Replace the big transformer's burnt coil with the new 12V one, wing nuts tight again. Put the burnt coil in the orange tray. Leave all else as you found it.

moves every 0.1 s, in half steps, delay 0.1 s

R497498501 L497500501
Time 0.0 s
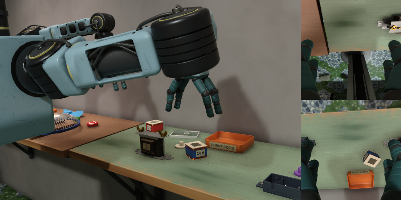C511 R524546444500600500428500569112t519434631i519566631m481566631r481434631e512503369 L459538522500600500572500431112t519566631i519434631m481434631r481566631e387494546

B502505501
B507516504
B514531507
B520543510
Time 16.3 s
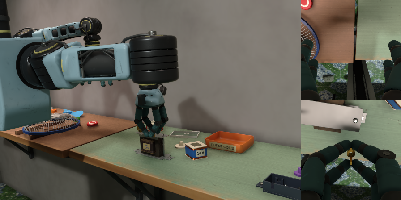C511 R494572472501600501581500441000t519494631i519507631m481507631r481493631e499512395 L443538555500600500575500434112t519566631i519434631m481434631r481566631e370494575

R477584477499518502500
R491574491r500514493
R497560498
R497544498
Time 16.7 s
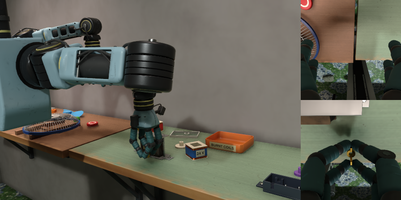C511 R492586469500600500576500434000t519494631i519507631m481507631r481494630e498514395 L443538555500600500575500434112t519566631i519434631m481434631r481566631e370494575

R497528498
R497516500
hold
hold
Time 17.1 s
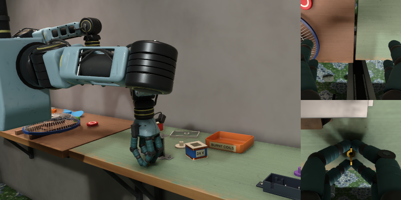C511 R492590469500600500576500435000t519494631i519507631m481507631r481494630e499515396 L443538555500600500575500434112t519566631i519434631m481434631r481566631e370494575

hold
hold
R498500499t500505498i500491496m500492497r500507497
Rt500499500i500499500m500500501r500499500
Rt500498500i500502500m500502500r500498500
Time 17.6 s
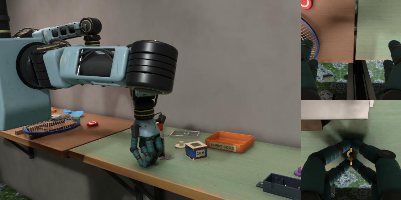C511 R492590469500600500576500435000t519493631i519508631m481508631r481493631e499515396 L443538555500600500575500434112t519566631i519434631m481434631r481566631e370494575

R498496499t500496500i500504500m500504500r500496500
R497482500t500490500i500511500m500511500r500490500
R497462500t500480500i500520499m500520500r500480500
R497432500t500484500i500516499m500516500r500484500
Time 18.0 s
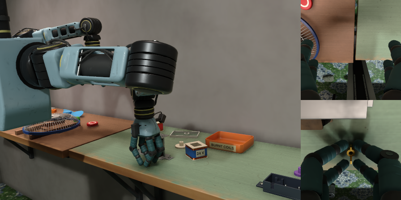C511 R492588469500600500576500435017t519483631i519517632m481517631r481484631e498515395 L443538555500600500575500434112t519566631i519434631m481434631r481566631e370494575

R497406505497498500500
R498388523491492506500i500504500r500496500
R501386547482482512500e543448577
R503408578471470521500e562430637
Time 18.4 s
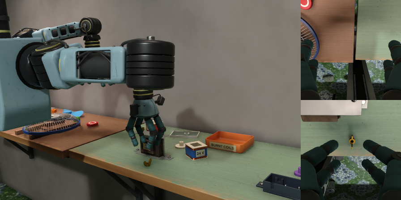C511 R492571472498600496578500438038t519473631i519527631m481527631r481473631e501511398 L443538555500600500575500434112t519566631i519434631m481434631r481566631e370494575

R504436601460462526500e560424682
R502466614454458526500e543438706
R501486616457456523500
R498502599463462518500
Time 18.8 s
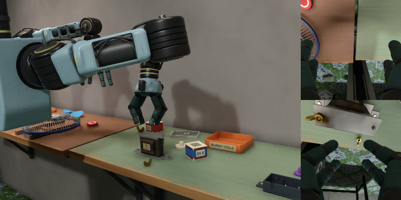C511 R493563490487594469591499458038t519473631i519527631m481527631r481473631e509500431 L443538555499600500575500434112t519566631i519434631m481434631r481566631e370494575

R497510577471470514500
R497526547481482506500
R498536523490490503500
R498536506
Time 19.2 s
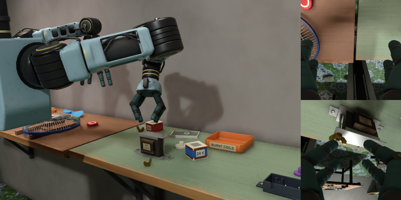C511 R493566500486588454596500471038t519473631i519527631m481527631r481473631e507501451 L442538555500600500575500434112t519566631i519434631m481434631r481566631e369494575

R498528499
R489514495
R480506493
R474500489
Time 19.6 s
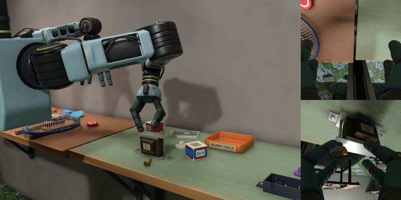C511 R491570500487588454596500472038t519473631i519527631m481527631r481473631e507503451 L443538555500600500575500434112t519566631i519434631m481434631r481566631e369494575

R474498482
R479498463
R490498449
R512498445e508494454
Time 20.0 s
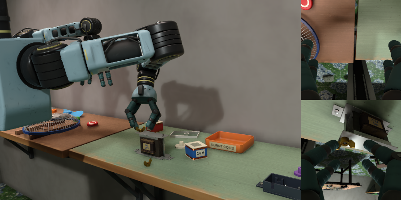C511 R488569495487588454596500472038t519473631i519527631m481527631r481473631e508503447 L443538555500600500575500434112t519566631i519434631m481434631r481566631e369494575

R532498454
R545498481t499500500
R545500510
R530500541
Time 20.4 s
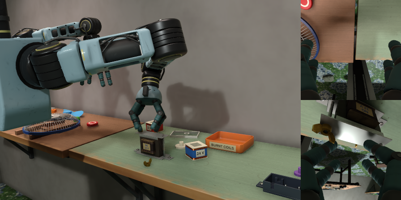C511 R494569490486588454596500472040t518471631i519527631m481527631r481473631e509502442 L443538555500600500575500434112t519566631i519434631m481434631r481566631e369494575

R508500557t500502500
R481500558
R460498546t501501500
R448498515
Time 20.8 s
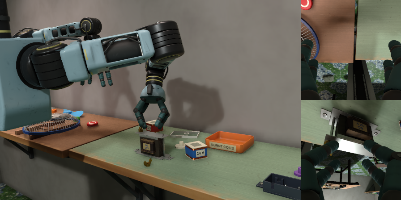C511 R494569500486588454596500472037t518474631i519527631m481527631r481473631e507503451 L443538555499600500575500434112t519566631i519434631m481434631r481566631e370494575

R450498484
R468498455t500498501
R491498440
R518498439t500498501e509494445
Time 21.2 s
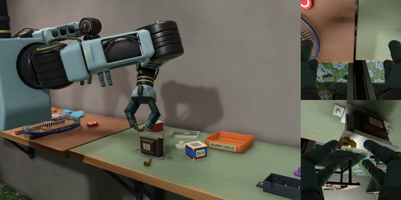C511 R488569495487588454596500472038t519473631i519527631m481527631r481473631e508503447 L442538555500600500575500434112t519566631i519434631m481434631r481566631e369494575

R538498453
R548498485
R544500517t500501499
R526500546
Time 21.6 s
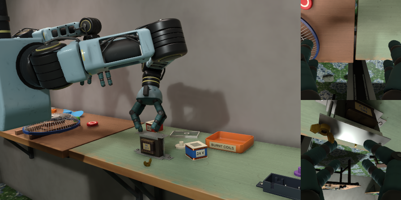C511 R495569491486588454596500472040t519471632i519527631m481527631r481473631e509502442 L443538555500600500575500434112t519566631i519434631m481434631r481566631e369494575

R503498561
R475498556
R457498540
R447498509
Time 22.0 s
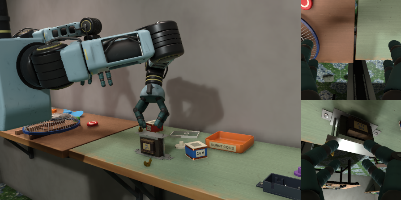C511 R493569500486588454596500472037t519474631i519527631m481527631r481473631e507503451 L443538555499600500575500434112t519566631i519434631m481434631r481566631e370494575

R452498478
R471498450
R498500437e511496446
R524500441e509496450
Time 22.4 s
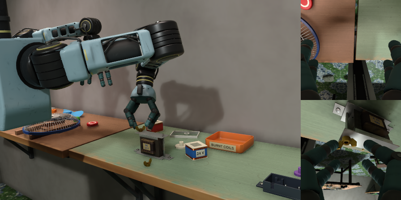C511 R488569494487588454596500472038t519473631i519527631m481527631r481473631e508502446 L442538555500600500575500434112t519566631i519434631m481434631r481566631e369494575

R543498460
R547498492
R541498522
R521498549
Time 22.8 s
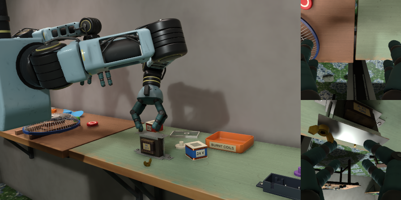C511 R495569491486588454596500472040t519471631i519527631m481527631r481473631e509502442 L443538555500600500575500434112t519566631i519434631m481434631r481566631e369494575

R498500562t500502500
R472500554
R453500535
R447498502
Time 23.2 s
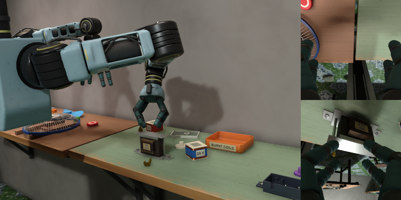C511 R493569500486588454596500472036t519475631i519527631m481527631r481473631e507503451 L443538555499600500575500434112t519566631i519434631m481434631r481566631e370494575

R454498472
R476498447t500498500
R501498437e510492444
R528498446
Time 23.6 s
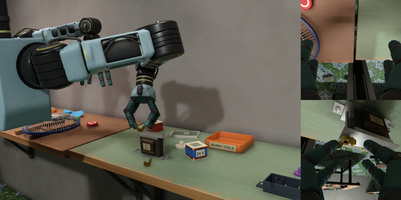C511 R488569494487588454596500472038t519473631i519527631m481527631r481473631e508502445 L442538555500600500575500434112t519566631i519434631m481434631r481566631e369494575

R544498465t500499500
R548498497
R540498526
R517498552t500502500
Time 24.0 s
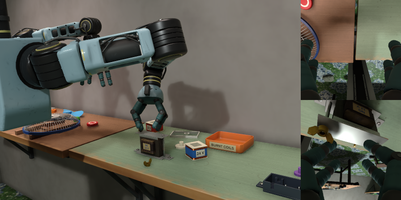C511 R496569491486588454596500472041t519471631i519527631m481527631r481473631e509502442 L443538555500600500575500434112t519566631i519434631m481434631r481566631e369494575

R493500561
R466500552t500502500
R449500530
R447498495
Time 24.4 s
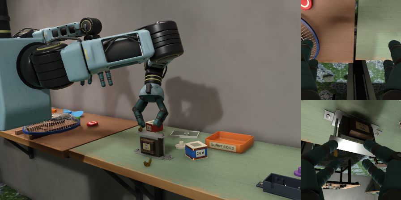C511 R492569500487588454596500472038t519473631i519527631m481527631r481473631e507502451 L443538555500600500575500434112t519566631i519434631m481434631r481566631e370494575

R460498467
R481498450
R500500448e508496457
R499500470e503494478
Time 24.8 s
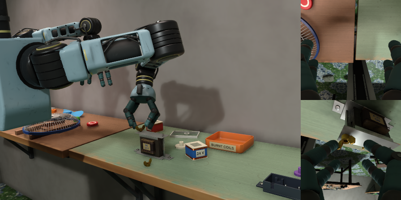C511 R488569494487588454596500472038t519473631i519527631m481527631r481473631e508502446 L443538555500600500575500434112t519566631i519434631m481434631r481566631e369494575

R489500495
R484498508
hold
hold
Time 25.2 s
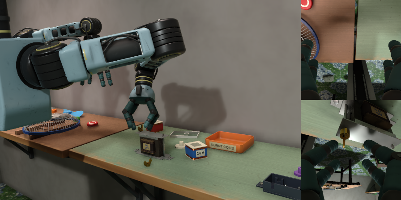C511 R486569494487588454596500472038t519473631i519527631m481527631r481473631e508501446 L443538555500600500575500434112t519566631i519434631m481434631r481566631e370494575

hold
hold
R494502508523506492500t500505500i500490500m500495500r500505500
R488506516548514485500
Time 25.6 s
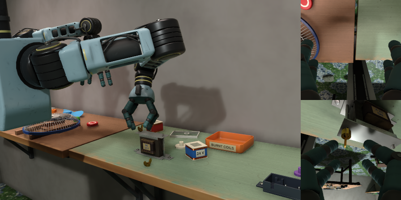C511 R486569494487589456596500471036t519474631i519526631m481527631r481474631e508501445 L443538555500600500575500434112t519566631i519434631m481434631r481566631e369494575

R491508523565518477500t500505500i500495500m500495500r500505500
R495508524565518477500t500505500i500495500m500495500r500505500
R502506521550514481500t500505500m500495500r500505500
R503504517534510487500t500501500i500498500m500499500r500501500
